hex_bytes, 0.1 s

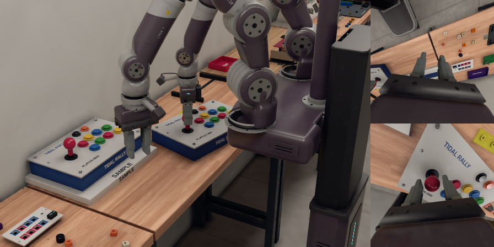R 1 784 1626, 0 100 0, -5 0 100, 50. L -121 644 1150, 0 100 0, -87 0 -50, 32. Base. Camera 893, 0 44 90, 100 1 0

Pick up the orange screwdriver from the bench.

801800769800800800788800800800800800800A9B800800800
